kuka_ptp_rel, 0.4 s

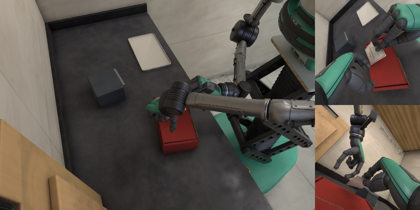R joints 23 7 -69 94 95 68 -88, 479 91 126, 91 1 -42, 42 0 91, 0, tips 15 39 124, 24 49 125, 7 54 125, -10 42 60, -21 40 55. L joints 109 42 -122 85 -58 47 135, 538 161 108, -7 16 -98, -30 94 18, 39, tips 16 -20 124, 23 -74 125, 6 -74 125, -10 -41 66, -22 -39 60. Torso joints 248. Base. Camera 632 571 743, -9 -61 -79, -99 15 0

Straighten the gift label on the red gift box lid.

R: PTP_REL {A1 -0.86, A2 -3.67, A3 -1.89, A4 -8.06, A5 -3.84, A6 2.35, A7 5.19}
R: GRIP(0.3)
L: PTP_REL {A1 -0.06, A2 -0.07, A3 0.00, A4 -0.16, A5 0.13, A6 0.15, A7 0.10}
L: GRIP(39.3)
